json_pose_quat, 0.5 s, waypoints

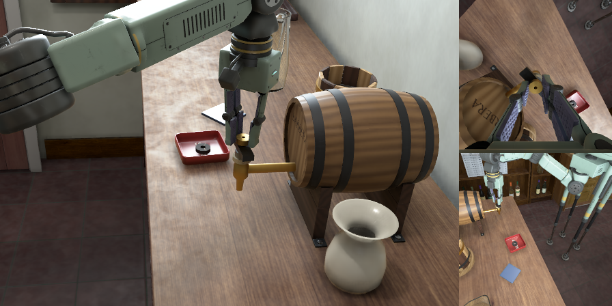R 787 -149 173, 0 0 -100, -61 79 0, 23. Camera 387 -866 637, 39 76 -52, 90 -43 6
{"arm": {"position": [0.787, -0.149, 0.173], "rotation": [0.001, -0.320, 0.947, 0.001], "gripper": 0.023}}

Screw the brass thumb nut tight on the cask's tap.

{"arm": {"rotation": [0.001, -0.336, 0.942, 0.001], "gripper": 0.037}}
